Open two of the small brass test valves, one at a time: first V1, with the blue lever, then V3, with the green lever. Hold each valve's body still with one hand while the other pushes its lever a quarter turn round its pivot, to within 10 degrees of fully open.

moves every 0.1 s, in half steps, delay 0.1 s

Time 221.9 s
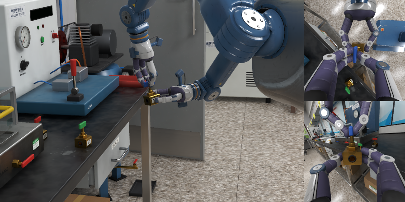C515 R502608656416500445445512583037t500468646i512523647m488522647e591545647 L498593655516597518556506417002t500512644i512493646m488494646e526486584

Rt500534485i500474489m500474489 L504498496t500477487i500519490m500518490
Ri500473489m500473489 Lt500492496i500507497m500507497
L504498496498500500500t500501500i500499500m500499500
L504496496494500498500t500503500i500497500m500497500
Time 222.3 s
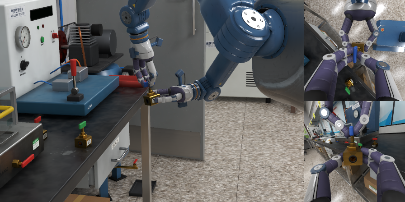C515 R502608656416500445445511583033t500471644i512522646m488522646e591545647 L498593655516597519556507417002t500513644i512493646m488494646e526486584

L506496494488502495500t500504500i500495500m500495500
L506498494486502495500t500507500i500490500m500489500
L506498494486502495500t500505500i500492500m500491500
Lt500501500
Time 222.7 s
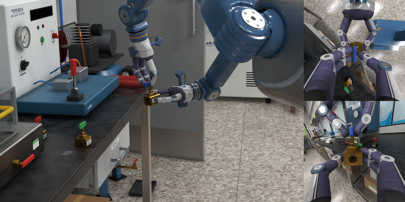C515 R502608656416500445445512583033t500471644i512522646m488522646e591545647 L498593655518598512555499417013t500518645i512487646m488488646e526489586

Lt500499500
Lt500499501
hold
L504498496500500500500t500497500i500504500m500504500
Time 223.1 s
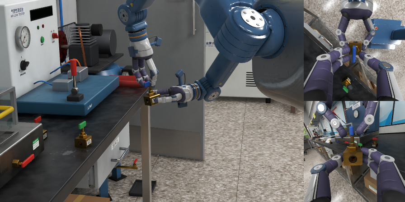C515 R502608656416500445445512583033t500471644i512522646m488522646e591545647 L498593654520598508555496417020t500519645i512482646m488482646e525490587

L506498496t500495500
L506498496500498500500i500504500
L506498496500496500500t500496500i500504500m500504500
Lt500496500i500504500m500504500
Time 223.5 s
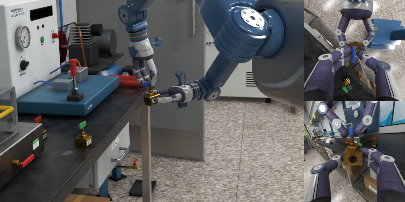C515 R502608656416500445445512583033t500471644i512522646m488522646e591545647 L498593654520598508556495417012t500515645i512486646m488485646e525490587

L504498496t500496500i500504500m500504500
L504498496500500502500t500496500i500505500m500504500
Lt500496500i500499500m500504500
L504498496500500500500t500489495i500509496m500508497
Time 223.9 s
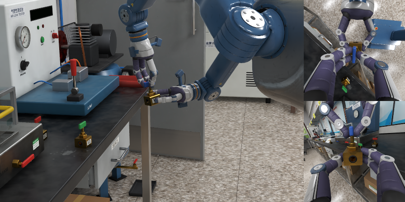C515 R502608656416500445445512583033t500471644i512522646m488522646e591545647 L498593654519598508557496418005t500511646i512489647m488489647e526490587

Lt500478487i500518491m500517491
L504498496t500470479i500526486m500525486
Lt500471480
Lt500471481i500526487m500525487
L504496496500496500500
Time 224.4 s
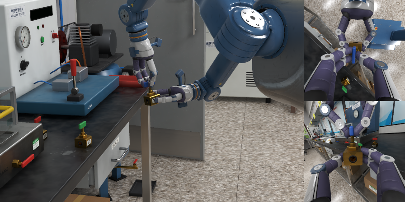C515 R502608656416500445445512583033t500471644i512522646m488522646e591545647 L498593654519598507557495418001t500508644i512490646m488490646e526490587

L504496496498482502500
L504496496494462502500
L506496496490436504500
L506496494488414503500
